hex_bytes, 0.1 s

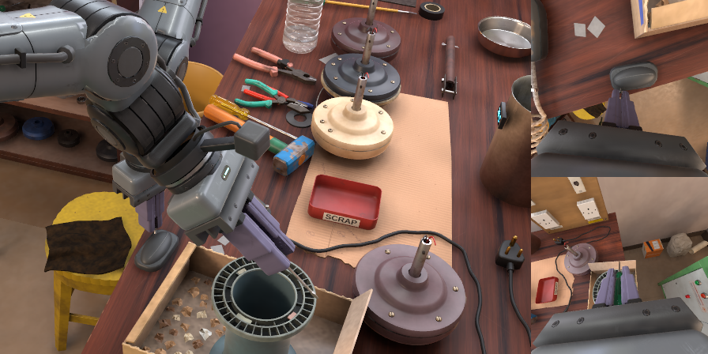R 58 514 461, 69 71 -18, -25 0 -97, 13. L -109 749 727, 0 100 0, -67 0 -74, 4. Camera 782, 6 66 75, 100 -9 0

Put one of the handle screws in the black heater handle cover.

8007FF800800800800FF17E97CF800800800800FF6
